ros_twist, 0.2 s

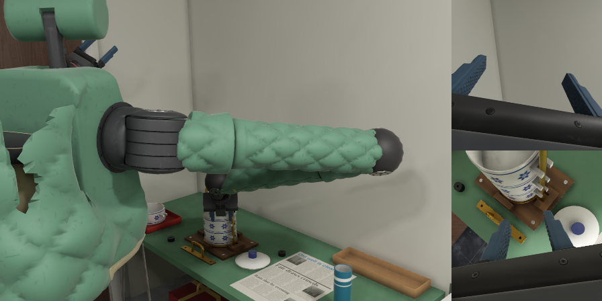R 604 -106 160, 52 26 -82, 45 -89 0, 48. L 654 375 732, 71 -36 60, -20 -93 -32, 110. Camera -752 -838 819, 85 45 -27, 45 -89 -3

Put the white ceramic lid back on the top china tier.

right_twist: {linear: {x: -0.022, y: -0.205, z: -0.100}, angular: {x: -0.02, y: 0.04, z: 0.20}}
right_gripper: {position: 0.048}
left_twist: {linear: {x: 0.000, y: -0.001, z: 0.000}, angular: {x: 0.00, y: 0.00, z: 0.00}}
left_gripper: {position: 0.110}
